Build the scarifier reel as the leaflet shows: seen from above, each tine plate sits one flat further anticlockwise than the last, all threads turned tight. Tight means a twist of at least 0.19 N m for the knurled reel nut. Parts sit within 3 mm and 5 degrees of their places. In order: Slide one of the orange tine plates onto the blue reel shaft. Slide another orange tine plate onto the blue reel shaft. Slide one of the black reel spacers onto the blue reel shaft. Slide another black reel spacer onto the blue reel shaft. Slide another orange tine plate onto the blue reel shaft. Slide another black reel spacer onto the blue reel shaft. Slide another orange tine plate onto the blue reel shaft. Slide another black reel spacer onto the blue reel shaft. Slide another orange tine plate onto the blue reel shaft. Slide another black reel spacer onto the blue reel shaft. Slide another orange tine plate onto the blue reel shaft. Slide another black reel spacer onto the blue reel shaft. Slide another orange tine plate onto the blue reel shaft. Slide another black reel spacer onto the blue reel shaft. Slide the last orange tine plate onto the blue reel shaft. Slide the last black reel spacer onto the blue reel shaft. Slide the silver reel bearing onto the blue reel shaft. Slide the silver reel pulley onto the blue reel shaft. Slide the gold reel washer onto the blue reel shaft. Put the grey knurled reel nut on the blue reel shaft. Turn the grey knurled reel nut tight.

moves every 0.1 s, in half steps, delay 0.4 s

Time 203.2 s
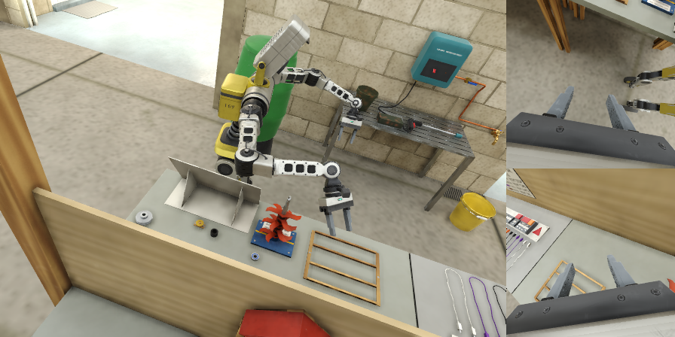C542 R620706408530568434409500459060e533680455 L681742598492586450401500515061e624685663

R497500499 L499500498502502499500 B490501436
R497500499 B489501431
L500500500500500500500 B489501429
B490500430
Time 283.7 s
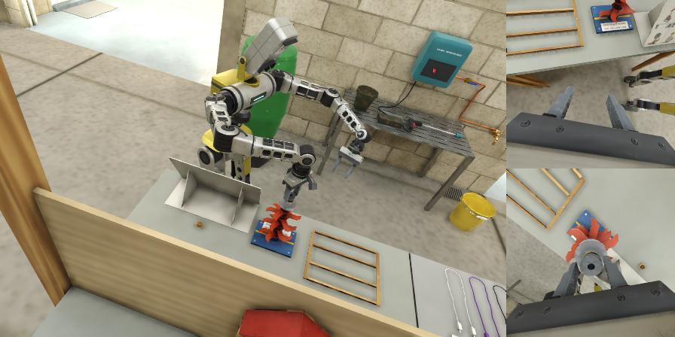C542 R584722459500600500430500429046e512668468 L657743527468587461423500563061e641685611

R500500500500392500500
R500500500500392500500
R500500500500392500500
R500500500500392500500e500498500
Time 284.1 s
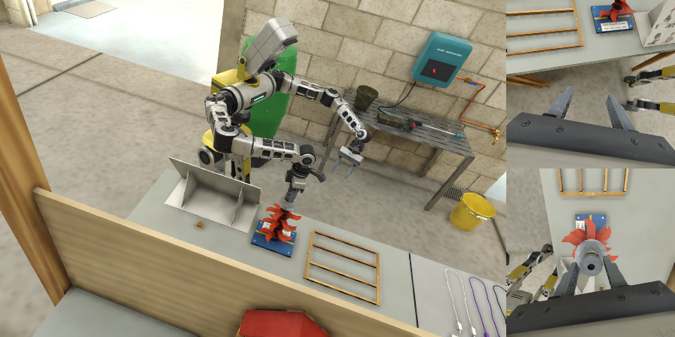C542 R584722459500600500504500400046e512669468 L657743527468587461423500564061e641685611

R500500500500392500500
R500500500500392500500
R500502500501392502500
R500500500500394500500
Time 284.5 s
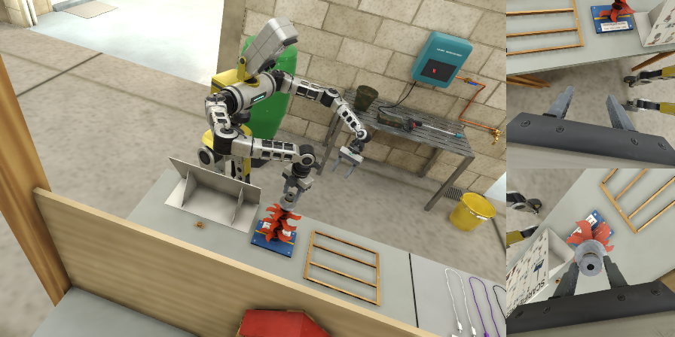C542 R584722459500600500576500435046e512671467 L657743527468587461423500564061e641685611

R500500500500394500500
R500500500500392500500
R500500500500400500500e503496501
R500500500500438500500
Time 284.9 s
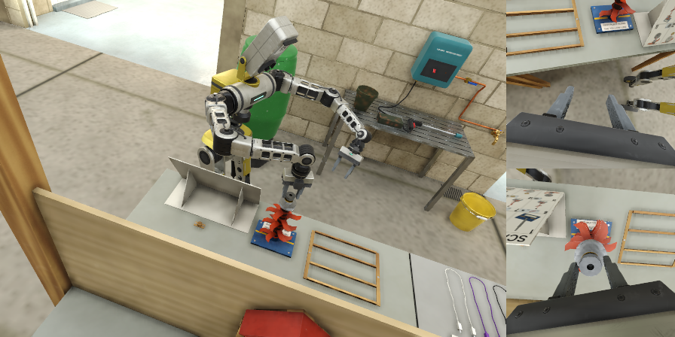C542 R583722459500600500599500512046e512671467 L657743527468587461423500564061e641685611

R500498500500478500500
R500500500
hold
R500500500500502500460
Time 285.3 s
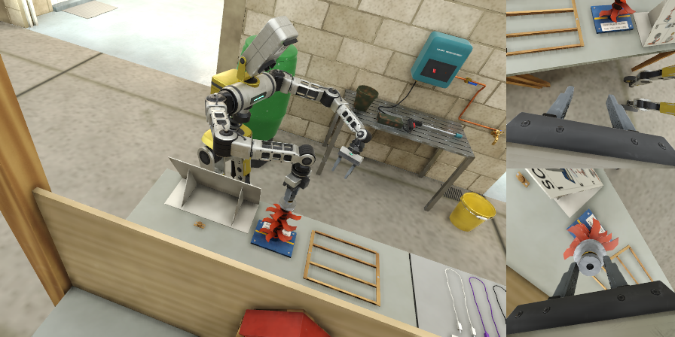C542 R583723459500600500561500579046e512672467 L657743527468587461423500564061e641685611

R500500500500506500460
R500500500500518500461
R501500502500552500500
R501500502500586500500
